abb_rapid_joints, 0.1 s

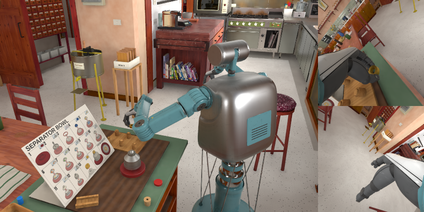R joints 63 43 -34 128 47 -109 52, 486 -219 1011, 0 0 -100, 100 0 0, 96, tips 15 -12 123, 21 106 124, 4 106 125. L joints 33 62 -29 115 29 -87 71, 499 412 863, 1 1 -100, -80 -61 -2, 29, tips 15 -24 125, 21 -69 126, 4 -68 125. Torso joints 261. Base. Camera -835 1003 1697, 77 -46 -44, -52 -86 -1
T_ROB_R: MoveAbsJ [62.7,43.0,-34.5,128.0,47.5,-108.8,52.0], vmax, fine, tool0;
T_ROB_R: g_MoveTo 96.0;
T_ROB_R: Set_thumb [15.0,-12.0,123.1];
T_ROB_R: Set_index [21.2,105.6,124.3];
T_ROB_R: Set_middle [4.0,106.3,125.3];
T_ROB_L: MoveAbsJ [33.1,61.6,-28.7,114.8,29.4,-86.7,71.2], vmax, fine, tool0;
T_ROB_L: g_MoveTo 29.2;
T_ROB_L: Set_thumb [15.5,-24.1,124.7];
T_ROB_L: Set_index [20.9,-68.6,125.8];
T_ROB_L: Set_middle [3.9,-68.1,125.5];
Set_torso [261.0];
Set_base [0.0,0.0,0.0];

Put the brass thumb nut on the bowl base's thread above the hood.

T_ROB_L: MoveAbsJ [29.7,62.9,-28.6,123.0,29.3,-89.4,74.6], vmax, fine, tool0;
T_ROB_L: g_MoveTo 14.5;
T_ROB_L: Set_thumb [16.3,-35.5,122.5];
T_ROB_L: Set_index [21.0,-61.7,124.5];
T_ROB_L: Set_middle [4.7,-64.8,124.3];
